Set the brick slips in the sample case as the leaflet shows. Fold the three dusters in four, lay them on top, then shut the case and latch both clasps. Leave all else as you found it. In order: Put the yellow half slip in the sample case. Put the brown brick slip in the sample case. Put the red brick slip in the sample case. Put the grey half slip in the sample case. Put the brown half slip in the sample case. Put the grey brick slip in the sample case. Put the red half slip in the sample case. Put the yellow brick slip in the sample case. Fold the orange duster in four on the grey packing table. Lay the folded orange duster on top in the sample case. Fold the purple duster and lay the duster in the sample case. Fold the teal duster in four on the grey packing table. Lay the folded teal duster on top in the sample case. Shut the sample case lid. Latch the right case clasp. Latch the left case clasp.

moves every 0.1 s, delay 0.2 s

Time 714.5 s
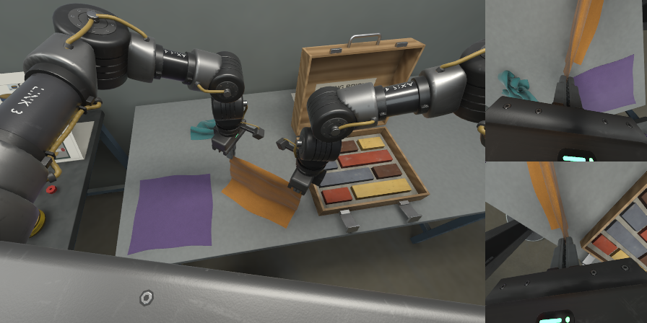C558 R540653323500600500551500586002e592553319 L490653352500600499449499414002e438554337 E507557

R509517515 L509516515
R510517515 L509517515
R510516515 L509517514
R509516514 L509516515
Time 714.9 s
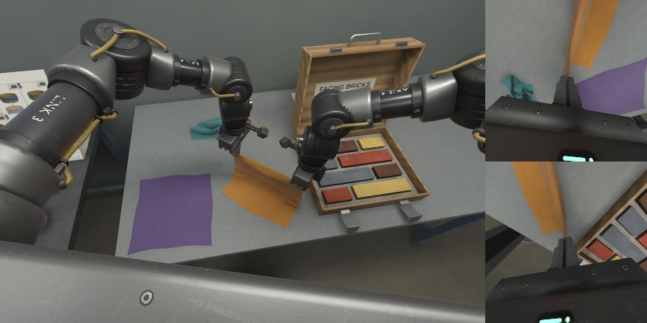C558 R543660329500600500551500586002e593557318 L493660358500600499449499414002e445559336 E507557

R508517514 L509516515
R508516514 L509516514
R508515513 L508515512
R507512512 L507513512
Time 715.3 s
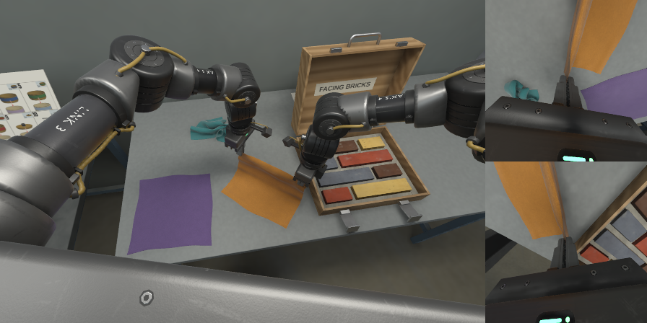C558 R547666335500600500551500586002e594561317 L497667364500600499449499414002e453565334 E507557

R506510510 L505511510
R505509508 L504509508
R503507506 L504506505
R502504504 L503504504
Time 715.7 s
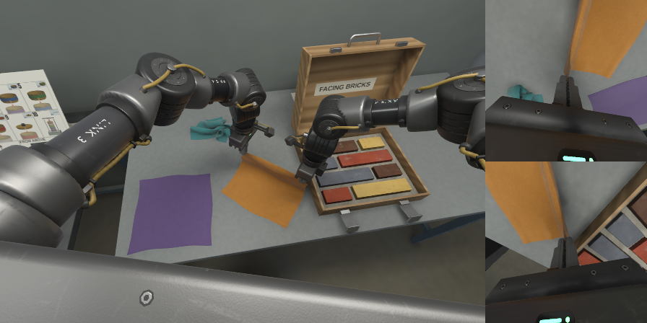C558 R549671339500600500551500586002e593565317 L499671368500600500449499414002e461570331 E507557

R501502502 L502502502
L500501501
hold
hold
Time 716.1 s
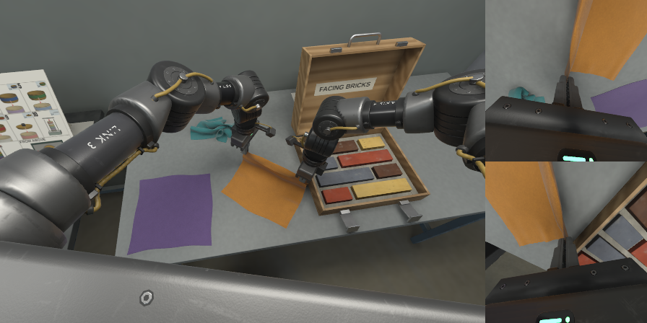C558 R550673341500600501551500586002e593566317 L500673370500600500449500414002e466573329 E507557

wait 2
R499500497 L499500498
R498500495 L497500495
R496500492 L495500492
R494500490 L493501489
R492501486e498499501 L492501486
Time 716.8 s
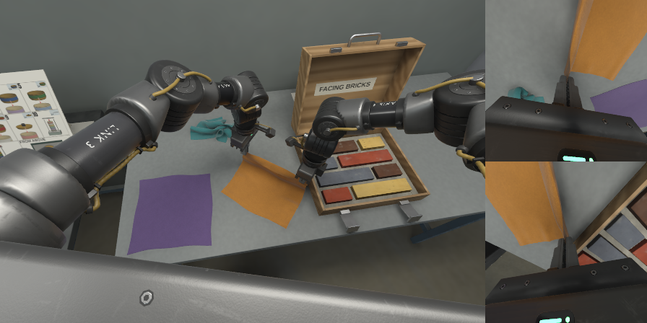C558 R550673340500600501551500586002e593567317 L500674369500600500449500414002e464572330 E507557

R491503484 L491502485
R490504484 L491503484e481496505
R490504484 L491504484e483497504
R491505484 L491505484e484499503
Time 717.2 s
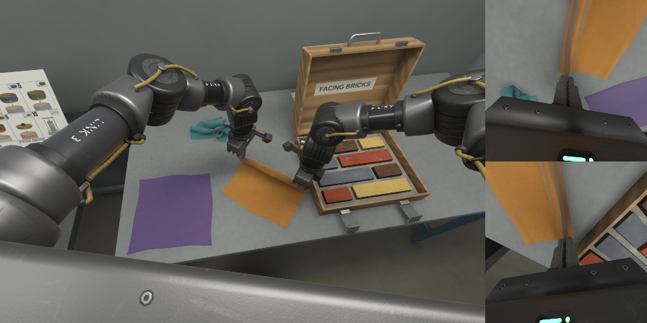C558 R547674335500600501551499586002e593567317 L497674364500600500449500414002e456571332 E507557

R491507484 L490507484
R491508485 L491508485
R491510486 L491510486
R492511487 L492511487
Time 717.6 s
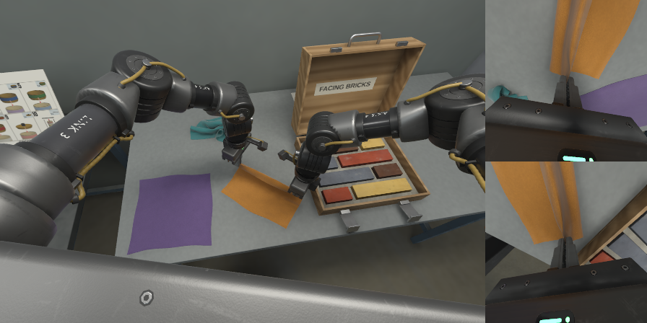C558 R543676329500600501551499586002e591569317 L493676357500600500449500414002e450571334 E507557

R493512487 L493512487
R493513488 L493513487
R493514488 L493514488
R494513490 L493513490
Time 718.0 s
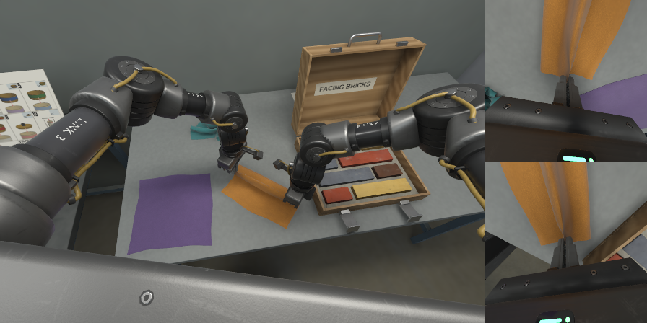C558 R540680323500600501551499586002e589574316 L490681352500600500449500414002e445574333 E507557

R494512491 L494512491
R496511493 L496511493
R497511495 L497511495
R499511498 L499511497
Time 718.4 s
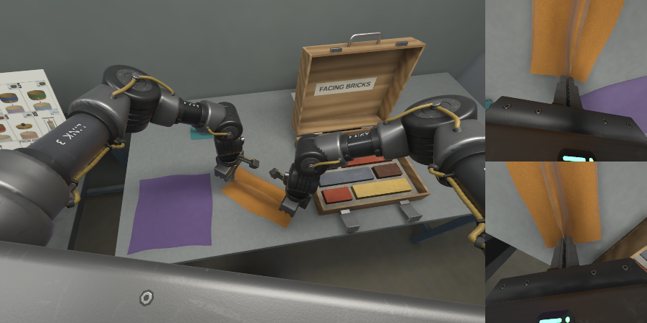C558 R538686319500600501551499586002e587579315 L487686348500600500449500414002e443578333 E507557

R500510500 L500510499
R501508501 L501507502
R501506502 L502506502
R501504502 L502505502
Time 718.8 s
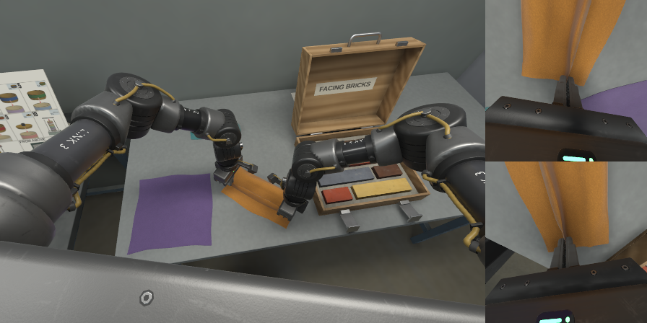C558 R537690318500600501551499586002e585583314 L487690346500600500449500414002e443581331 E507557

R501504502 L501505501
hold
R501504502
L500501501
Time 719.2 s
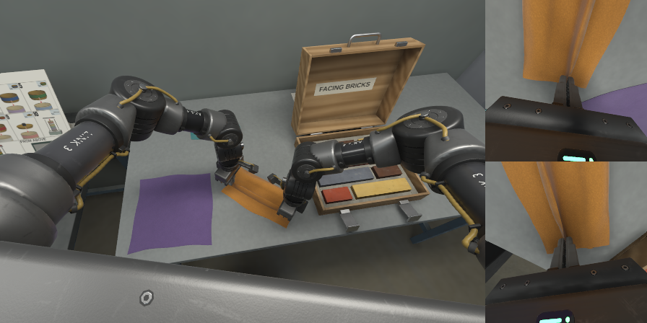C558 R537692319500600501551499586002e585584315 L488692348500600500449500414002e444582332 E507557

hold
R500499499
hold
hold
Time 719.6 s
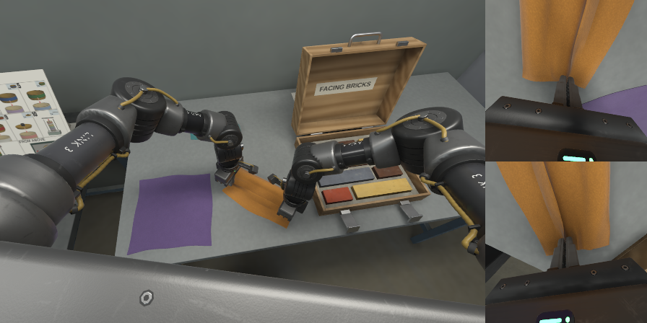C558 R537692318500600501551500586002e585584313 L487693347500600500449500414002e444583330 E507557

hold
hold
hold
hold
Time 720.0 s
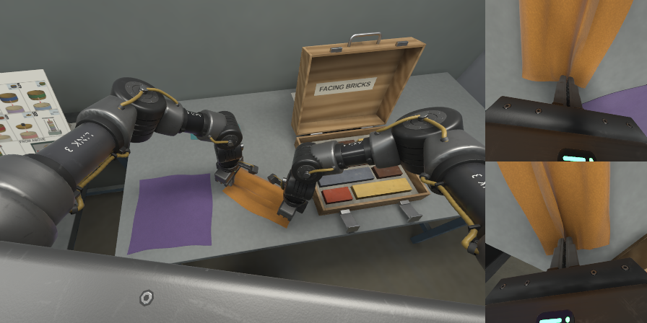C558 R537692318500600501551499586002e585584314 L487693347500600500449500414002e444583331 E507557

L500500500
R500501500
R500502500 L500502500
L500502500
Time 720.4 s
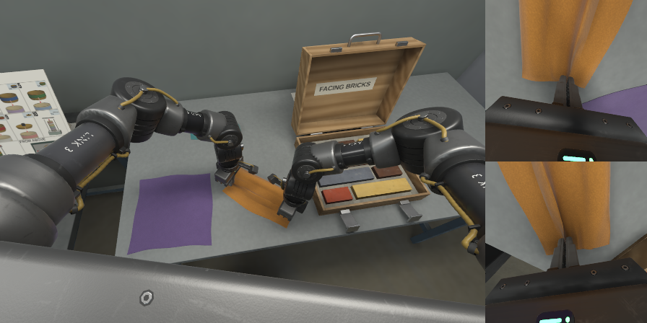C558 R537692318500600501551499586002e585584314 L487693347500600500449500414002e444583331 E507557

R500501500
R500501500500500500506 L500501500500500500510
R500499500 L500501500500500500506
hold
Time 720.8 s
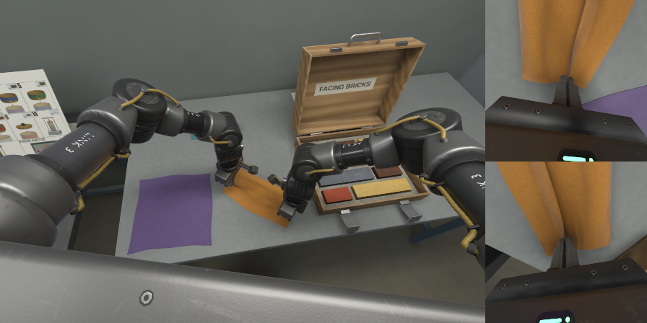C558 R537693318500600501551499586002e585584314 L487693347500600500449500414002e445583331 E507557

L500500500
R500501500500500500497
L500499500
R500501500
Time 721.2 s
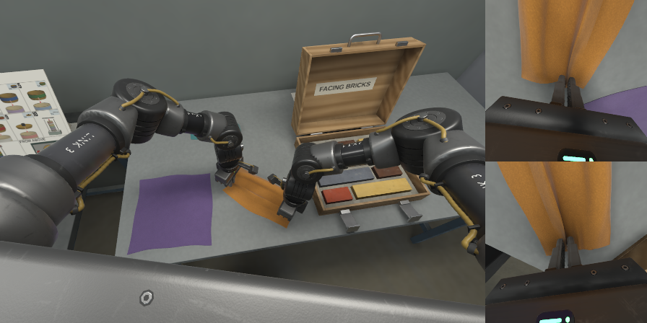C558 R537693318500600501551499586007e585584314 L487693347500600500449500414007e445583331 E507557

R500501500500500500506
R500502499
hold
R500502500
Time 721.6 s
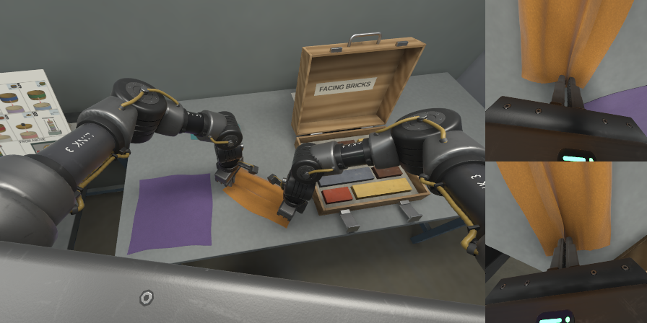C558 R537693319500600501551499586002e585585314 L487693347500600500449500414007e445583331 E507557

hold
hold
R500501500500500500497
hold
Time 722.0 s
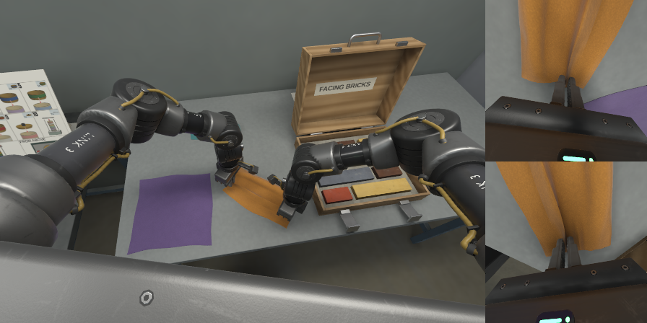C558 R537693319500600501551499586007e585585314 L487693347500600500449500414007e445583331 E507557

hold
R501501500500500500505
hold
hold
hold
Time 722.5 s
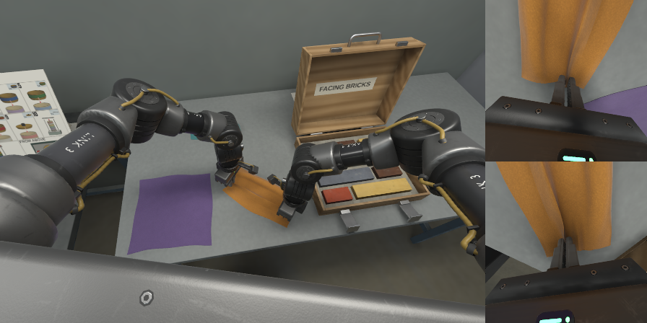C558 R537693319500600501551499586005e585585314 L487693347500600500449500414007e445583331 E507557

hold
hold
hold
hold
hold
hold
hold
hold
R500502499
hold
R500501500
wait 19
R500501499500500500505 L500500500500500500504
L499499499
R500502498500500500509 L499499498500500500508
R499501498 L499500498
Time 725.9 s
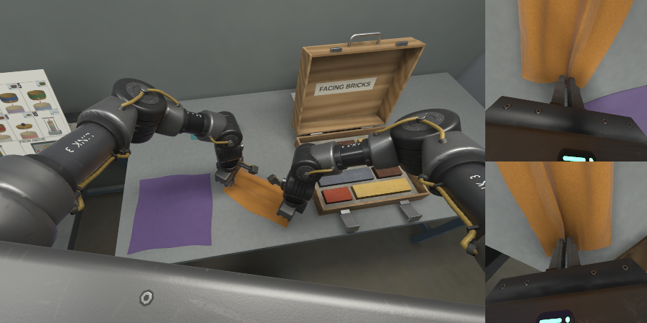C558 R537693318500600501551499586005e585585314 L487693347500600500449500414009e445583331 E507557

R499501497500500500504 L499501498500500500504
R499502497 L498501498
R499501497500500500504 L498501498500500500504
R498501497 L499502498
